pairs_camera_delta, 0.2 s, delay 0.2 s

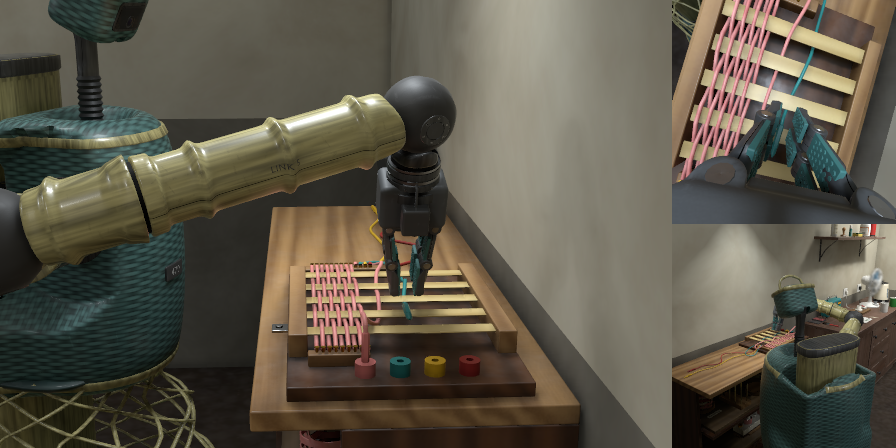R 90 64 1090, -1 82 57, 100 -2 5, 18. Base. Camera 432, 0 -97 -26

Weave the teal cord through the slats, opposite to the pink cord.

position x=+1 y=+7 z=+16 rotation rx=-3.4 ry=+0.9 rz=+0.3 | base forward=+0 left=+0 turn_left=+0.0
